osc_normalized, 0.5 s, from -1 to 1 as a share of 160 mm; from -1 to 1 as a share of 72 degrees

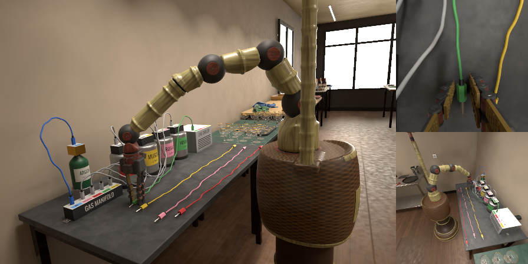R 615 372 781, 0 0 -100, -98 -20 0, 28. Base. Camera -141 1105 1265, 50 -84 -21, -87 -50 -6

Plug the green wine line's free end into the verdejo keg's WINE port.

[-0.001, -0.002, -0.007, 0.000, 0.000, 0.000, 1.00, 0.000, 0.000, 0.000]
